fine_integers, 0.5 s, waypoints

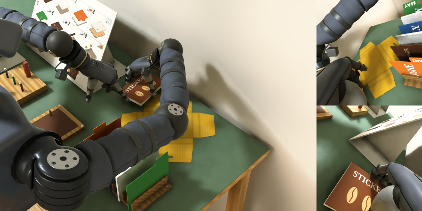R 596 86 32, -1 4 -100, -12 99 4, 95, tips 15 -11 124, 21 99 125, 4 100 126, -13 100 122, -28 94 107. L 416 44 126, 4 -5 -100, -65 76 -6, 71, tips 15 12 123, 16 -105 124, 6 -43 76, -10 -40 68, -22 -39 63. Camera -185 -735 1033, 52 50 -69, 68 -73 -1
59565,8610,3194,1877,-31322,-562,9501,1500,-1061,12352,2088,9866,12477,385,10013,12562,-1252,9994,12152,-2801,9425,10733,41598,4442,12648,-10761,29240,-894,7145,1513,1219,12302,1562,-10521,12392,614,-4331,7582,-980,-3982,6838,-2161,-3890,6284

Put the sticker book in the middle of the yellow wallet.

59017,6764,5570,-1190,-31368,-578,7978,1520,793,12730,2109,8518,12660,390,9805,12579,-1247,9720,12241,-2797,9436,10772,41620,4428,12639,-10760,29243,-890,5023,1518,-351,12334,1520,-8812,12127,642,-4339,7487,-982,-4033,6618,-2061,-3898,5989
